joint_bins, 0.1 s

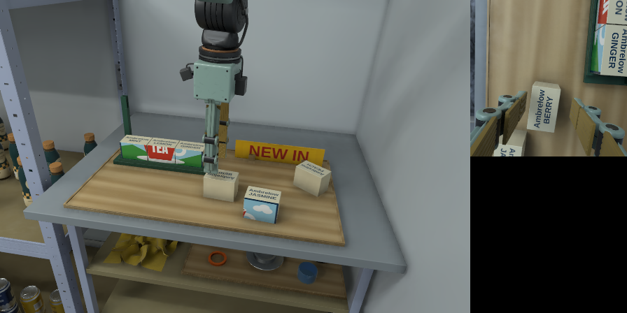R joints 11 43 95 1 42 82, 840 -157 115, 1 1 -100, 100 -7 0, 70. Torso joints 151. Camera 116 -294 520, 87 11 -48, 15 -99 5

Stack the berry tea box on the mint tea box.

130 128 129 128 127 126 102 128
